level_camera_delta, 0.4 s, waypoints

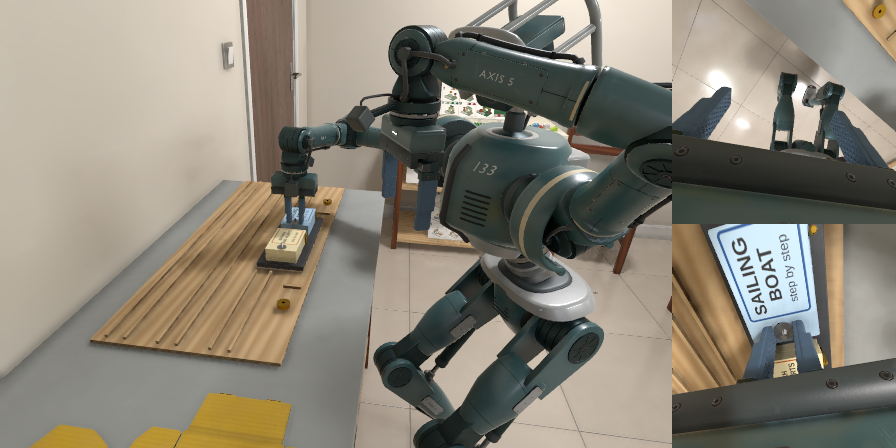R -96 490 1046, 0 100 -1, 99 0 -14, 21. L 105 252 594, 0 100 0, -27 0 96, 110. Base. Camera 560, 1 43 90, 100 -2 0

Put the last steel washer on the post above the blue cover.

R500499500500500500515 L500500500 B500500500
